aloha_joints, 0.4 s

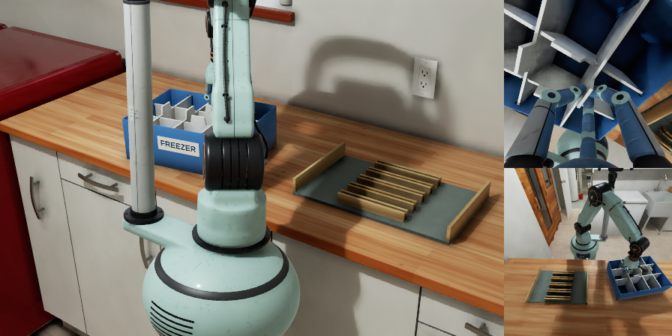R joints -42 24 98 -3 53 122, 377 345 141, 1 4 -100, 21 -98 -3, 1, tips 0 -11 146, 5 5 146, -6 4 146. Torso joints 311. Base. Camera -988 -792 882, 71 54 -46, 60 -80 -2
[-0.734, 0.419, 1.703, -0.048, 0.925, 2.124, 0.01, 0.000, -0.011, 0.146, 0.005, 0.005, 0.146, -0.006, 0.004, 0.146, 0.311, 0.000, 0.000, 0.000]

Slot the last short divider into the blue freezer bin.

[-0.734, 0.439, 1.717, -0.049, 0.889, 2.125, 0.00, 0.000, -0.002, 0.142, -0.004, -0.001, 0.140, 0.004, -0.001, 0.140, 0.311, 0.000, 0.000, 0.000]
